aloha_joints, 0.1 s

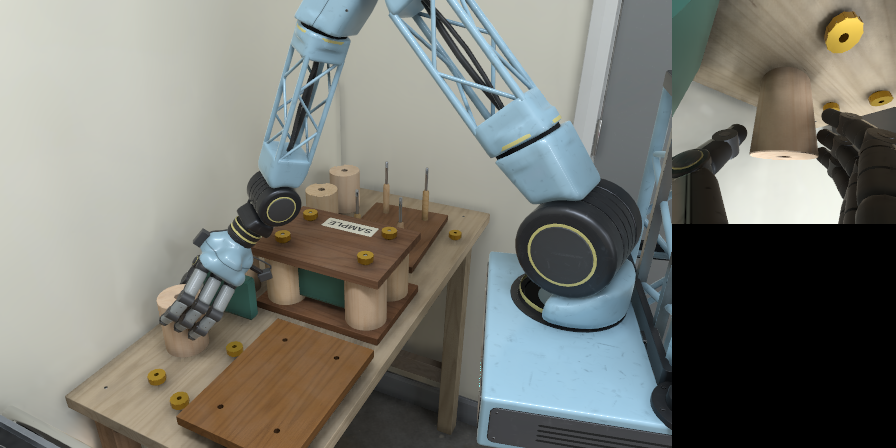R joints 24 37 11 126 -56 -25 -73, 727 -48 94, 61 29 -74, -43 90 1, 95, tips 0 -63 176, 30 58 178, 0 56 178, -30 58 178. Torso joints 503. Base. Camera 197 785 754, 23 -85 -47, -97 -25 -3
[0.427, 0.638, 0.201, 2.192, -0.976, -0.438, -1.273, 0.63, 0.000, -0.063, 0.176, 0.030, 0.058, 0.178, 0.000, 0.056, 0.178, -0.030, 0.058, 0.178, 0.503, 0.000, 0.000, 0.000]

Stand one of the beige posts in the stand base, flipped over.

[0.424, 0.650, 0.202, 2.188, -0.951, -0.440, -1.297, 0.57, 0.000, -0.059, 0.176, 0.030, 0.053, 0.178, 0.000, 0.051, 0.178, -0.030, 0.053, 0.178, 0.503, 0.000, 0.000, 0.000]
